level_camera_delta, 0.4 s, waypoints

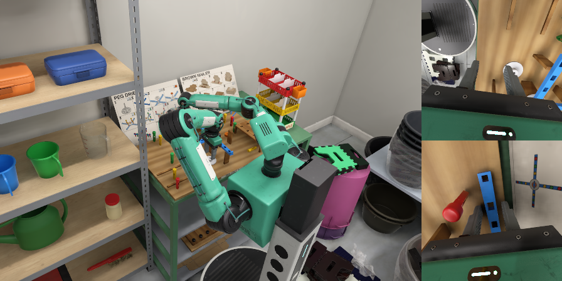R -81 1135 1618, -1 100 1, -61 -1 80, 36. L 68 1004 1241, 0 100 2, -56 -2 83, 46. Base. Camera 1166, 4 60 80, 100 -7 0

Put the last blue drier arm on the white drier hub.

R500501500500500500464 L500500500 B500500500
